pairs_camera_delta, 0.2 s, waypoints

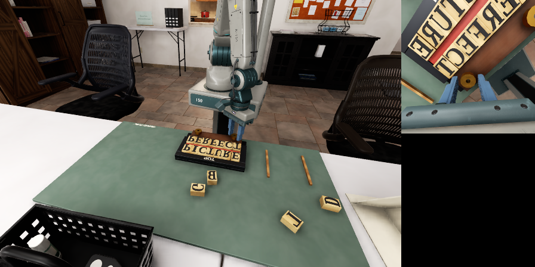R 137 4 718, -2 82 57, -56 -48 67, 38. Base. Camera 476, 1 -82 -57

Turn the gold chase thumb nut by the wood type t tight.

position x=+0 y=+0 z=+0 rotation rx=+0.4 ry=-25.8 rz=-18.1 | base forward=+0 left=+0 turn_left=+0.0
